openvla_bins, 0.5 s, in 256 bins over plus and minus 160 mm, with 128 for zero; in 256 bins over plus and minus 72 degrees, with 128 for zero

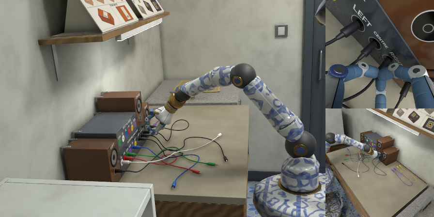R -61 110 1757, -60 71 37, -8 -51 86, 0, tips 0 -9 132, 4 2 129, -7 6 134. Base. Camera 687, -8 -95 -30

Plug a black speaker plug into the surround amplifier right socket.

136 126 125 128 128 128 45 128 128 128 128 128 128 128 128 128 128 128 128
